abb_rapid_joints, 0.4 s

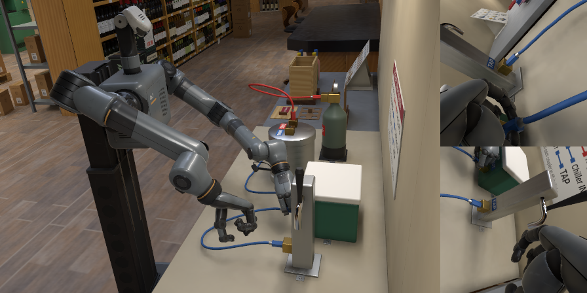R joints 12 126 -39 109 135 -20 -59, 478 -558 236, 19 -37 -91, 80 59 -7, 18, tips 17 23 107, 26 70 109, 6 44 75, -13 40 66. L joints 51 9 -61 69 54 -41 -27, 592 -181 59, 26 -10 -96, -12 98 -14, 3, tips 17 -31 106, 25 -59 109, 6 -43 66, -13 -42 57. Torso joints 682. Base. Camera 608 -1355 872, -18 89 -42, 98 15 -9
T_ROB_R: MoveAbsJ [11.6,125.7,-38.7,109.3,134.5,-20.3,-59.1], vmax, fine, tool0;
T_ROB_R: g_MoveTo 17.7;
T_ROB_R: Set_thumb [17.4,22.9,107.4];
T_ROB_R: Set_index [26.1,70.3,108.7];
T_ROB_R: Set_middle [5.6,43.9,74.7];
T_ROB_R: Set_ring [-13.1,40.5,66.2];
T_ROB_L: MoveAbsJ [51.4,8.7,-60.6,69.4,54.4,-40.8,-27.1], vmax, fine, tool0;
T_ROB_L: g_MoveTo 2.8;
T_ROB_L: Set_thumb [17.2,-31.5,105.7];
T_ROB_L: Set_index [25.0,-58.7,109.2];
T_ROB_L: Set_middle [5.6,-43.0,65.7];
T_ROB_L: Set_ring [-13.5,-41.9,56.8];
Set_torso [681.8];
Set_base [0.0,0.0,0.0];

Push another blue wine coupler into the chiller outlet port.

T_ROB_R: MoveAbsJ [11.3,125.4,-38.3,109.1,134.1,-20.3,-58.8], vmax, fine, tool0;
T_ROB_R: g_MoveTo 17.6;
T_ROB_R: Set_thumb [16.6,22.7,108.1];
T_ROB_R: Set_index [26.3,71.2,109.5];
T_ROB_R: Set_middle [5.6,43.8,74.1];
T_ROB_R: Set_ring [-13.3,40.5,65.8];
T_ROB_L: MoveAbsJ [50.6,9.5,-60.5,71.0,52.7,-41.0,-25.7], vmax, fine, tool0;
T_ROB_L: g_MoveTo 0.0;
T_ROB_L: Set_thumb [20.4,-52.6,96.7];
T_ROB_L: Set_index [24.0,-39.7,95.9];
T_ROB_L: Set_middle [5.6,-43.7,64.1];
T_ROB_L: Set_ring [-13.4,-42.7,56.0];
Set_base [0.4,0.0,0.0];
